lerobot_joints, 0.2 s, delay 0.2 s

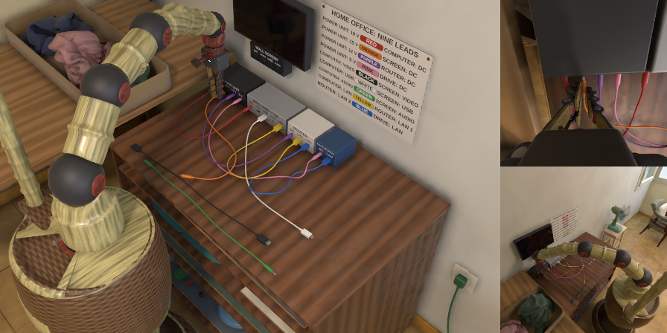R joints -26 52 24 47 0 57 26, 732 340 741, 0 0 -100, 0 -100 0, 9. Torso joints 131. Base. Camera -301 -990 2063, 46 53 -71, 73 -68 -2
{"j1.pos": -25.9, "j2.pos": 52.4, "j3.pos": 23.5, "j4.pos": 46.8, "j5.pos": -0.1, "j6.pos": 57.2, "j7.pos": 26.1, "grip.pos": 7, "t1.pos": 130.6, "forward.pos": 0.0, "left.pos": 0.0, "turn_left.pos": 0.0}

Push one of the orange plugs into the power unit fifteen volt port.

{"j1.pos": -25.6, "j2.pos": 54.4, "j3.pos": 22.1, "j4.pos": 44.7, "j5.pos": 0.0, "j6.pos": 58.7, "j7.pos": 25.8, "grip.pos": 4, "t1.pos": 130.6, "forward.pos": 0.0, "left.pos": 0.0, "turn_left.pos": 0.0}
